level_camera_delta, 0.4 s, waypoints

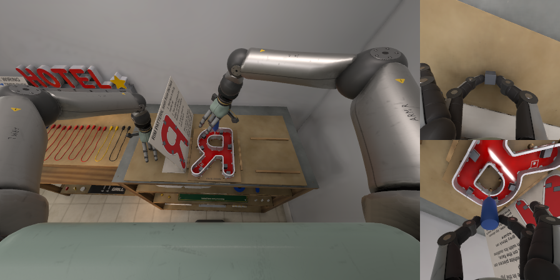R 29 515 472, -19 97 18, -72 -1 -69, 28, tips 0 -24 144, 23 77 145, 0 22 147, -23 78 145. L -332 694 443, -11 99 -2, -21 0 98, 18, tips 0 19 145, 23 -102 130, 0 -16 147, -23 -98 133. Base. Head 0 55. Camera 729, 0 82 57, 100 0 0

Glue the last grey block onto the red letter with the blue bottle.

R511501523501500500485t500509497i500500500m500486495r500500500 L500463499500500500497t500499500i500501501m500502499r500497497 B500500500
